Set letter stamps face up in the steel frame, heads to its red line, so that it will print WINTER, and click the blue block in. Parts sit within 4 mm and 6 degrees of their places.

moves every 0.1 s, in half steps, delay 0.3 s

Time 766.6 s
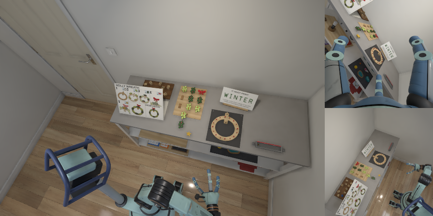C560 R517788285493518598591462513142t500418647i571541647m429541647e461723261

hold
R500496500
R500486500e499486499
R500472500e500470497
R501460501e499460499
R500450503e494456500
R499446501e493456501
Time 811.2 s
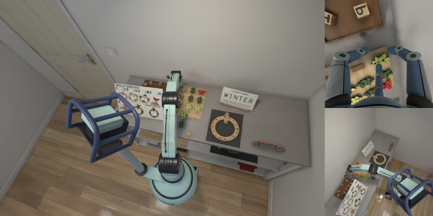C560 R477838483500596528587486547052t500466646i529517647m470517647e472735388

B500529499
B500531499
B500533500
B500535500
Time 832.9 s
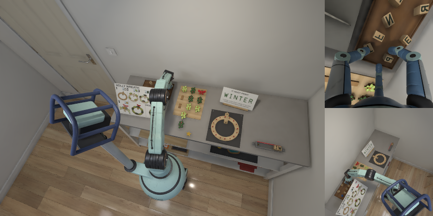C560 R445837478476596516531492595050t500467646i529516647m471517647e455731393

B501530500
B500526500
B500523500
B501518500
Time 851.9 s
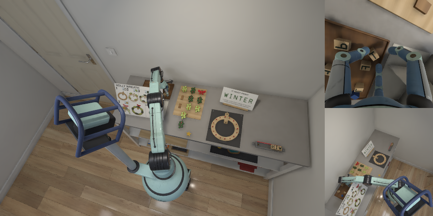C560 R447844470514597480455488412051t500467647i529517647m471517647e445753400

R500504500
hold
hold
hold
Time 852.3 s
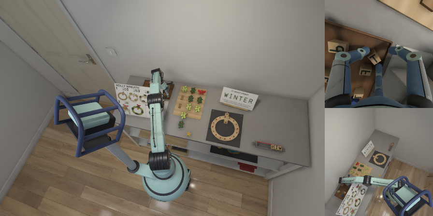C560 R447848470514597480455488412051t500467647i529517647m471517647e444756401

Rt500510500i510506500m509495500
Ri515508500
hold
hold
Rt500504499m504497499
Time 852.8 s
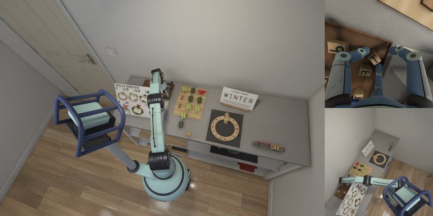C560 R447848470514597480455488412050t500469647i530518647m472516647e444756401

Rt500505498m506495499
Rt500506497m507494498
Rt500507497m508492497
Rm508490496
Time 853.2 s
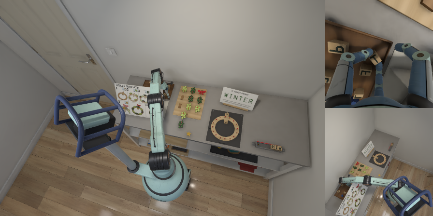C560 R447848470514597480455488412050t500476647i543525647m479513647e444756401

Rm508489495
hold
hold
R500476500
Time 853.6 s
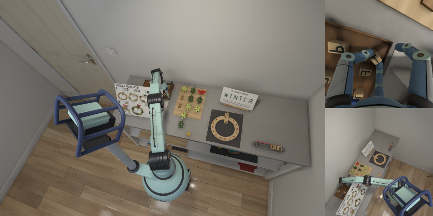C560 R447848470514597480455488412049t500477646i544525647m480513648e444756401

R506450500500504500500
R537438498504522496500
R572442494510544490500
R595456486514562486500
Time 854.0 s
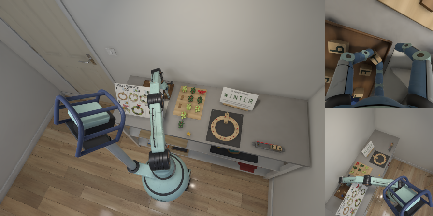C560 R447846470514597480455488412049t500477646i544525647m481513647e444755401

R602470477517574483500
R601480467517580483500
R598484461519582485500
R597488454519584485500
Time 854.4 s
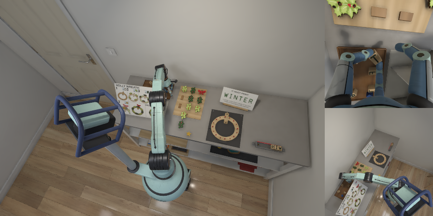C560 R460834469514597482430498429049t500477646i544525647m481513647e451743397

R596490450519584485500
R594492445520582486500
R593492441519580488500
R592492437519582490500
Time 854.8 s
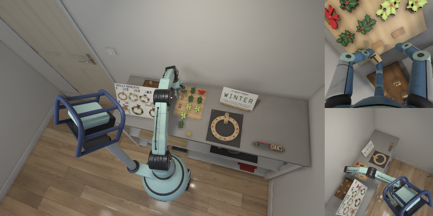C560 R482830461517598487402514484049t500477646i544525647m481513647e462730391

R590494435519582490500
R589496434519580490500
R588496432520580492500
R588496430520580492500
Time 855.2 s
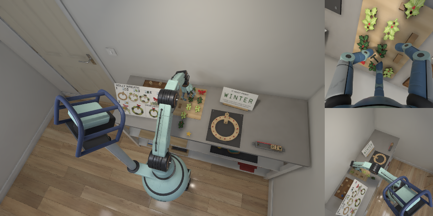C560 R503829448518598490414521547049t500477646i544525647m481513647e471721382

R588498427520580492500
R588498427520580492500
R586498428520578492500
R583498428520576495500
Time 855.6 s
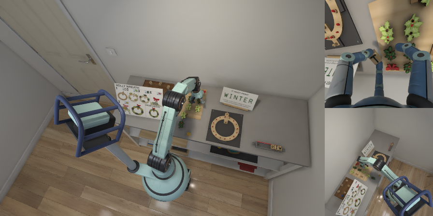C560 R523828433519598493458514590049t500477646i544525647m481513647e479714374

R584500425521576496500
R584500425521576496500
R585500424521578496500
R584502425521576496500
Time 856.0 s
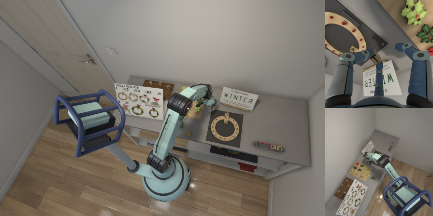C560 R542828417521598496517500599049t500477646i544525647m481513647e488710365

R585502424521576496500
R584502422520576498500
R582502424521576499500
R584502422523576498500
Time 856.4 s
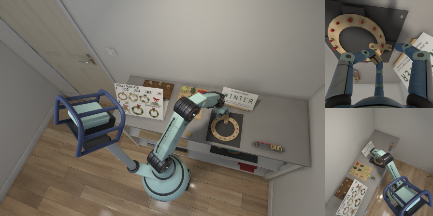C560 R560828401522597500568485571049t500477646i544525647m481513647e496709357

R584504422523574498500
R582504424521574499500
R585506424523576500500
R585506424523576500500
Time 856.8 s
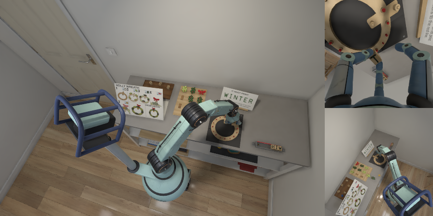C560 R579828384524597502595476518049t500477647i544525647m481513647e505711348

R584508422523574500500
R582508424523572500500
R585510424524574502500
R585514427524570502500
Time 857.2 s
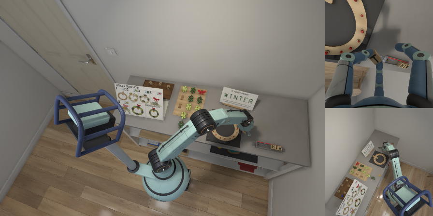C560 R598830367525597504589479459049t500477647i544525647m481513647e516717340

R583518428523566500500
R573520438517552500500
R558524450511538500500
R539524468507524499500
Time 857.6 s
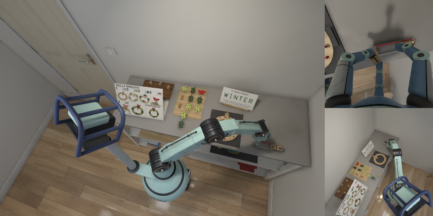C560 R616832351526596507553492415049t500477647i544525647m481513647e526727331

R523522483504510499500
R509512495
R501504499
R500500500499500499500
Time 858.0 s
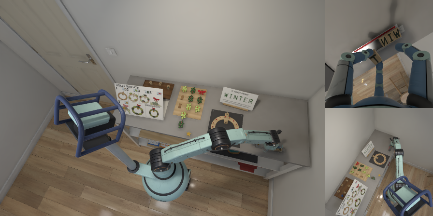C560 R629837340527596508524501403049t500477647i544525647m481513647e534739325

hold
hold
hold
hold
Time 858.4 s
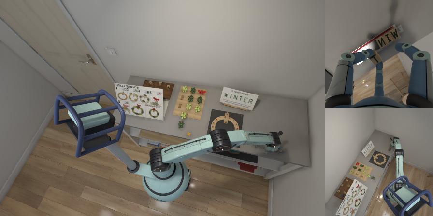C560 R631839339527596508523502403049t500477647i544525647m481513647e535741324

R508500509501504501500
R518502516501506501500
R521508516500508503500
R517512512500508503500
R508522506501504501500
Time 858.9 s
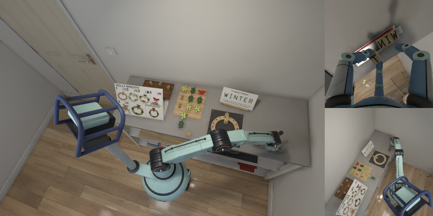C560 R632839340527596508521502402049t500477647i544525647m481513647e535742324

R503528503
R501526501
R501516501
R500510500
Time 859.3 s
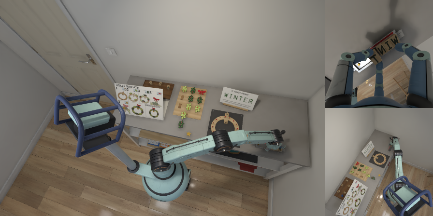C560 R635843342526596507517503401049t500477647i544525647m481513647e538749326

R499504499
R499502496
R499500493
R499502499491500503500
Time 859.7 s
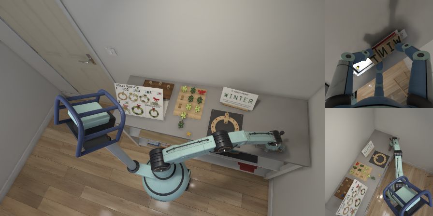C560 R635846342526596507517503401049t500477647i544525647m481513647e538752326

R501506504483500505500
R504510507479500507500
R504508507480502505500
R506506503
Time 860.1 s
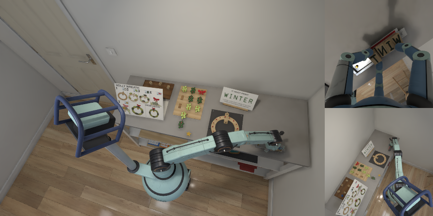C560 R634847342525597503517499401049t500476647i544525647m481512647e539752326

R506504500
hold
R503502500
hold
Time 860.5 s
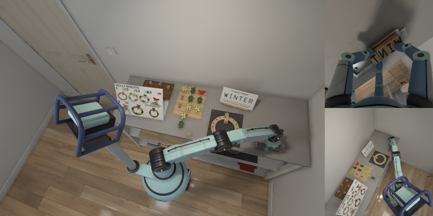C560 R635848342522597493516489402049t500476647i544525647m481512647e540762330

hold
R503500500t500501500m500499500
hold
R503498500t500499500i501501500m499500500
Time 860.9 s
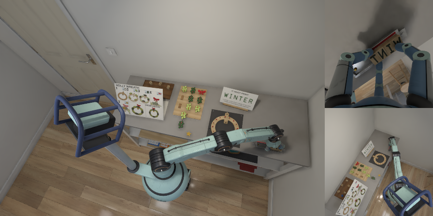C560 R636848342522597493516489402049t500476647i544525647m481512647e540763330

Rt500497500i503502500m498501500
R501496499t500496499i504502500m497502499
R500490500i501500500
R496478504499498501500t500492500i496498500m493504500
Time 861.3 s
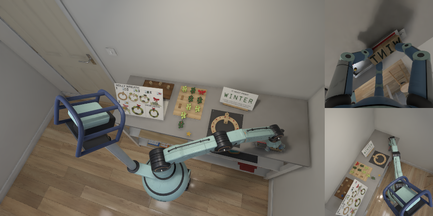C560 R636848342522597493517489402052t500475647i544525647m479513647e540764330

R486466514499492501500i493496500m492504500
R462460539499476504500i491496500m494503500
R438460565496460510500i491495500
R423466579494450511500i491495500m499500500
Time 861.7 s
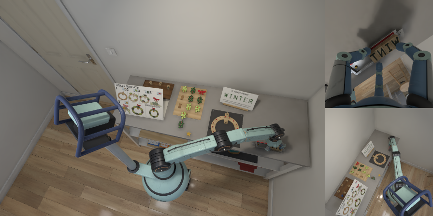C560 R636845343521597493518489402060t500468647i544525647m474516647e540762330

R415476585496446513500i493496500
R411482586497446511500i495497500
R408484586498446510500
R408486583498446510500
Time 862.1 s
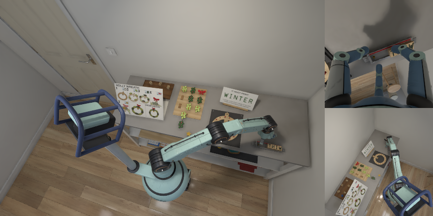C560 R622837357518598496548488413057t500465647i534520647m470518647e534745336

R408490583500446511500
R406492582501446510500
R405492583501446510500
R405492580501448507500
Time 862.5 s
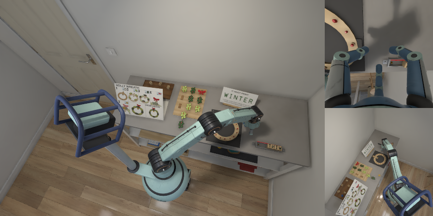C560 R602833376512599500579491439055t500465647i531518647m470518647e524731344

R404494582503448506500
R404496579504448507500
R402496580504448507500
R405496580506448506500
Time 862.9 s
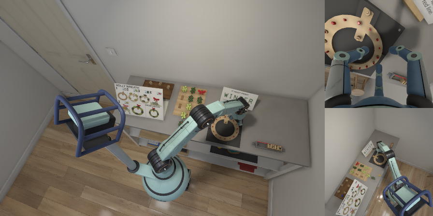C560 R580832394505600505597496476055t500465647i531518647m470518647e514723352

R404498579507448504500
R404498579507450504500
R401498581507450504500
R401500581508450503500
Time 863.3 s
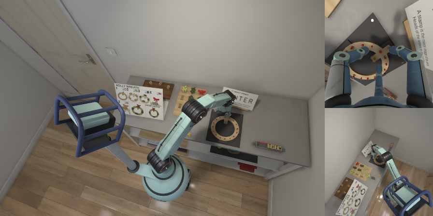C560 R559831411499600509599500515055t500465647i531518647m470518647e505718359

R405500580510450502500
R404500582510450502500
R405500583510450502500
R406502582513452502500
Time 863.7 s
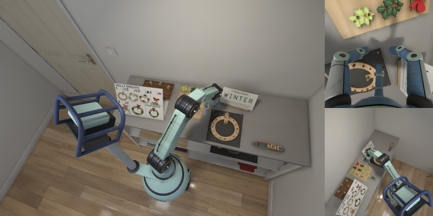C560 R537830429493599513586499551055t500465647i531518647m470518647e496717366

R406502584514452500500
R406502584513452499500
R408504586513454499500
R408506589514454500500
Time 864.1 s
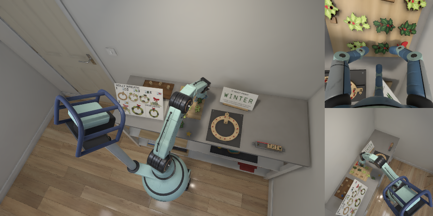C560 R516831447487598517561494579055t500465647i531518647m470518647e488719373

R412506587516454499500
R413510589516456496500
R416512589514460497500
R429514579513468499500
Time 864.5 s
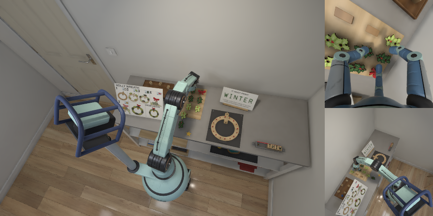C560 R495832466481596520529486595055t500465647i531518647m470518647e480725382

R444516565510476499500
R464516543507486499500
R480516525506494500500
R494510511503498500500
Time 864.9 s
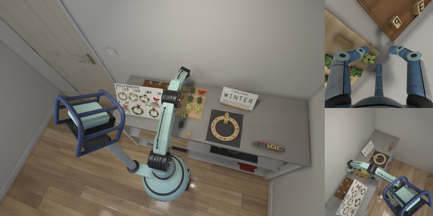C560 R478834484477595523501477597055t500465647i531518647m470518647e473737391

R500504503
hold
hold
hold
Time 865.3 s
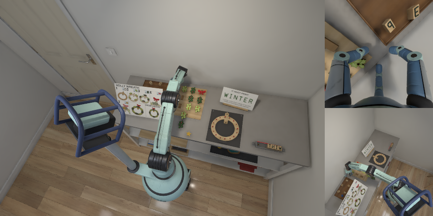C560 R474837489476594524496474597055t500465647i531518647m470518647e470744395

B500503500
B500508500
B500514500
B500520500
B500525501
B499529501
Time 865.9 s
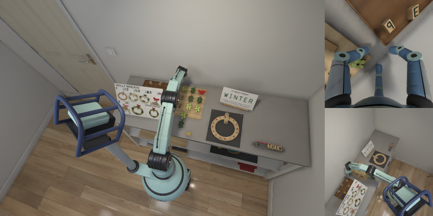C560 R473837489476594524496474597055t500465647i531518647m470518647e469744395

B499532500
B500534500
B500535500
B500535501
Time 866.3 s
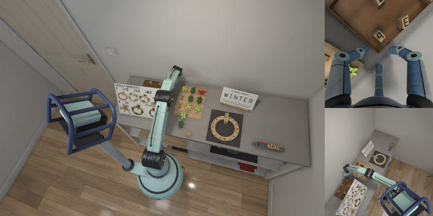C560 R462837492476594524496474597055t500465647i531518647m470518647e459744398

B499534501
B499533500
B500531500
B500527500
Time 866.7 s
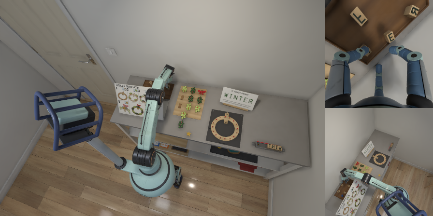C560 R447837496476594524496474597055t500465647i531518647m470518647e444744402

R501500501 B500522501
B500517501
B500512500
B500507500
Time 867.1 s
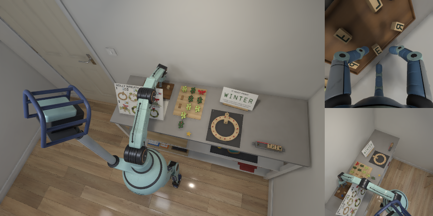C560 R434837500476594524496474597055t500465647i531518647m470518647e431744406

hold
hold
hold
hold
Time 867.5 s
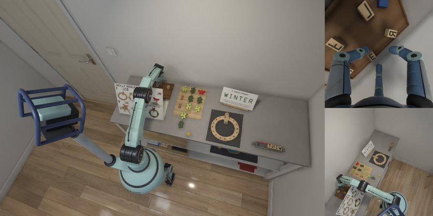C560 R428837501476594524496474597055t500465647i531518647m470518647e425744407

hold
R510508507
R521516513
R520520512
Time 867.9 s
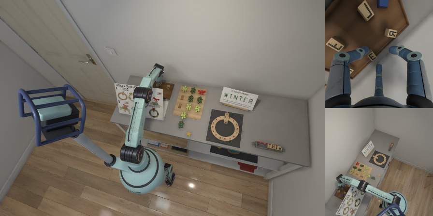C560 R428837501476594524496474597055t500465647i531518647m470518647e425744407

R513520507
R506522503
R501524501
R501524501
